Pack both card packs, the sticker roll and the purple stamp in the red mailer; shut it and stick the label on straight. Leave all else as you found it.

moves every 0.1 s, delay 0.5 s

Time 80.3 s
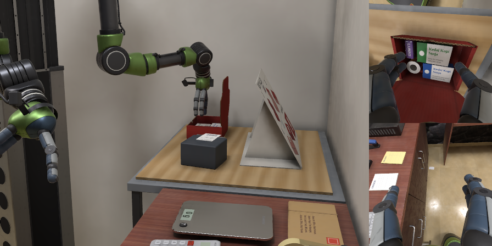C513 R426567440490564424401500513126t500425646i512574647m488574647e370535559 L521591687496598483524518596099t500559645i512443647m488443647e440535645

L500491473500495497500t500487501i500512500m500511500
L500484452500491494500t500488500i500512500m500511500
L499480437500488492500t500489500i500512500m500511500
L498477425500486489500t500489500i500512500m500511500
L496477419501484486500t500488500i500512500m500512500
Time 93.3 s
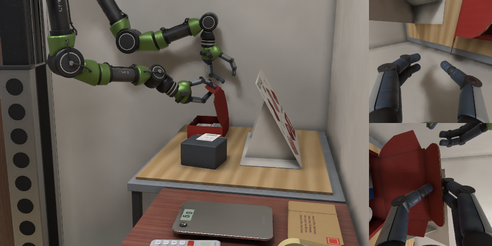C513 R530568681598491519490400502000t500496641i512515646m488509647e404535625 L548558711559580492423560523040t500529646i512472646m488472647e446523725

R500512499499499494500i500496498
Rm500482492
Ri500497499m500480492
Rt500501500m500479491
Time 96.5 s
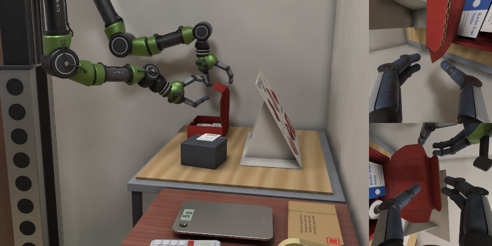C513 R522569683598499520499400500043t500471645i512533646m488529646e398535622 L545566707564576491427565522040t500529646i512472646m488472647e438527725

R542499441526503534500
R551504454527498532500
R548507469524496526500
R540507480519495520500
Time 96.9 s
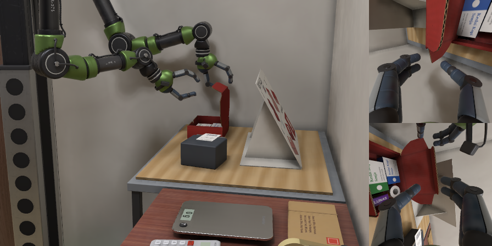C513 R512564675597523510525404489040t500471645i512528647m488528646e392535618 L545566707564576491427565522040t500529646i512472646m488472647e438527725

R525504489
R512502494506498507500
hold
hold
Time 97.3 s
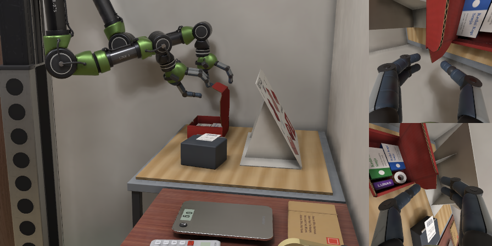C513 R522564657583555513556425465040t500471645i512528647m488528646e403535623 L545566707564576491427565522040t500529646i512472646m488472647e438527725

hold
R500499500
hold
hold
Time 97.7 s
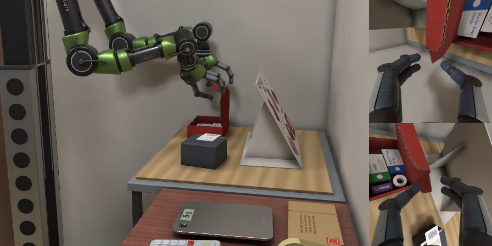C513 R532566652571565527569442457040t500471645i512528647m488528646e418533624 L545566707564576491427564522040t500529646i512472646m488472647e438527725

R502503499500500502500t500504500i500495500m500495500 L500501500497500502500t500495500i500505500m500505500
R504507499501499505500 L502503500495500504500
R505511498501498507500t500504500i500495500 L504505500493500506500t500495500m500505500
R505515498501496509500t500504500i500495500m500496500 L505506499493501507500t500495500i500505500m500505500
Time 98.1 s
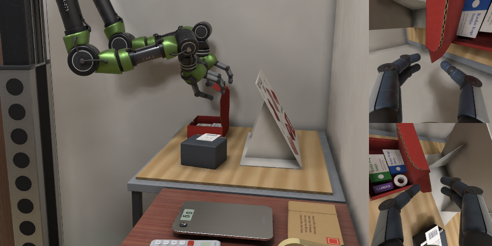C513 R532566652571565527570443457040t500471645i512528647m488528646e420533624 L545566707564576491427565522040t500529646i512472646m488472647e438527725

R504518498501495509500t500504500i500495500m500496500 L505507499493501508500t500495500i500505500m500505500
R502521499501494509500t500504500i500495500m500496500 L504510500494501509500t500495500m500505500
R501520499501494508500t500504501i500495500m500496501 L502514500496501509500t500495500i500505500m500505500
R499519500501495507500t500504501i500495500m500496501 L501519500498501510500t500495500i500505500m500505500
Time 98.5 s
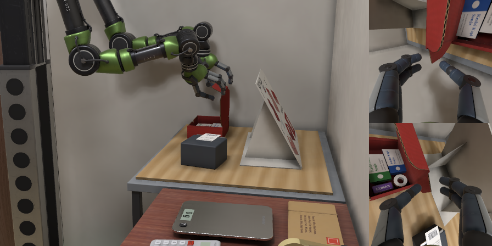C513 R533567652569567528571444457034t500474645i512525647m488525646e421532624 L545566707563577489426564520033t500526646i512475646m488476647e439527725

R499513500501496505500t500504500i500495500m500495500 L500521500500501510500t500495500i500505500m500505500
Rt500506500i500495500m500494500 L500520500501501509500t500495500i500505500m500505500
Rt500506500i500494500m500494500 L499514500502501507500t500495500i500505500m500505500
Rt500505500i500494500m500494500 L499508500t500495500i500505500m500505500
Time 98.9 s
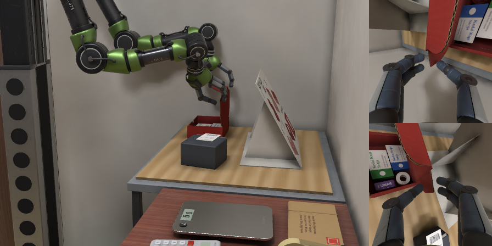C513 R534572651562572531577451459025t500478645i512519647m488521646e427531624 L547569706557581483421559517022t500520645i512480646m488481647e444524726

Rt500506500i500494500m500494500 Lt500495500i500505500m500505500
Rt500506500i500497500m500494500 Lt500495500i500505500m500506500
Rt500505500i500500499m500494500 Lt500495500i500505500m500506500
R499499500t500504498i500495498m500496498 Lt500495498i500504498m500505498
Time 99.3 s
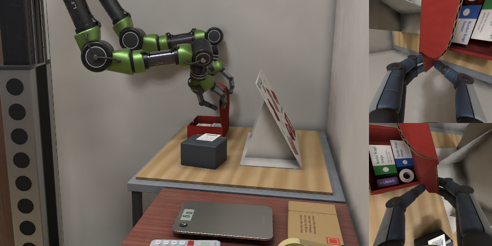C513 R534577651556575535582457463015t500483646i512514647m488516647e431530623 L547575706548586482415551517011t500514646i512486647m488486647e449521726

Rt500513493i500486494m500489494 Lt500486492i500511494m500512494
Rt500522487i500479490m500482490 Lt500478486i500518490m500519489
Rt500524485i500479489m500481489 Lt500476485i500520490m500520489
Rm500481490 Lm500520489
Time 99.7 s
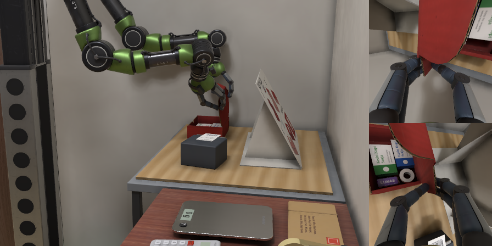C513 R534578651555576535582457463002t500490646i512509648m488509647e431529623 L547577706545588483414547518002t500509646i512490647m488491647e451520725

Ri500479489 Li500520490
Rt500522487 Lt500478487
R497499500501503500500 L497500501499496499500
R495500501502508501500 L495500501498490499500
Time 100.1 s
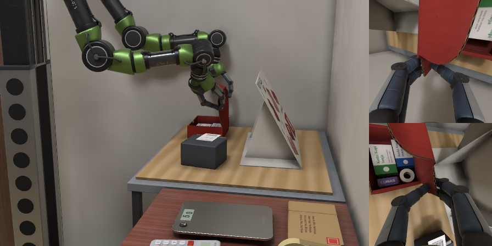C513 R534578651555576535583458463000t500492645i512507647m488507646e431529623 L547578706544588483414547518000t500507645i512492646m488492647e452520725

R493500502503514502500 L492501501497484498500
R491500503504518503500 L491501500496480498500
R489500504505520503500 L490500500496477498500
R488500505506521503500 L488501500495475499500
R488501506508523503500 L488501499494473499500
